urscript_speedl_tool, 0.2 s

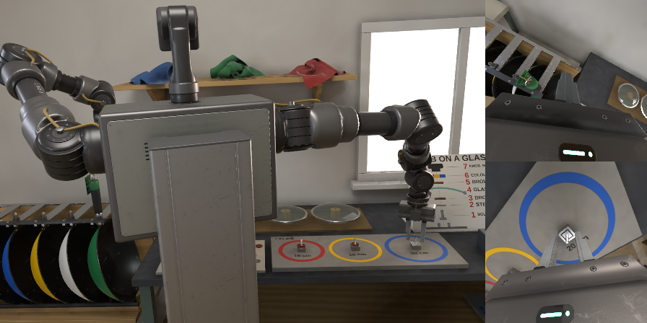R 561 638 1278, 0 100 0, 87 0 -49, 33. L -471 328 1411, -17 71 69, 97 0 25, 0. Base. Camera 1497, -1 26 97, 100 5 0

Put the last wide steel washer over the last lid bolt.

speedl(in_tool([-0.001, 0.001, -0.031, 0.00, 0.00, 0.00]), a=5) # right
rq_move(178) # right
speedl(in_tool([0.000, 0.000, 0.000, 0.00, 0.00, 0.00]), a=5) # left
rq_move(254) # left
set_base([0.000, 0.000, 0.00])
